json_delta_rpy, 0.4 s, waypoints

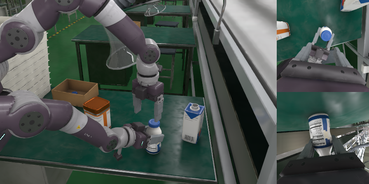R 535 352 76, 61 69 -38, -75 66 0, 57. L 513 327 184, 0 2 -100, 87 -49 -1, 74. Camera 591 -374 653, -14 87 -48, 99 15 0

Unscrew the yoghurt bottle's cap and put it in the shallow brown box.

{"right": {"position": {"x": 0.2, "y": 0.4, "z": 0.1}, "rotation": {"roll": -0.1, "pitch": -0.5, "yaw": -0.1}, "grip": 0.56}, "left": {"position": {"x": 0.7, "y": -4.0, "z": 2.0}, "rotation": {"roll": -1.2, "pitch": 0.9, "yaw": -1.5}, "grip": 0.71}}
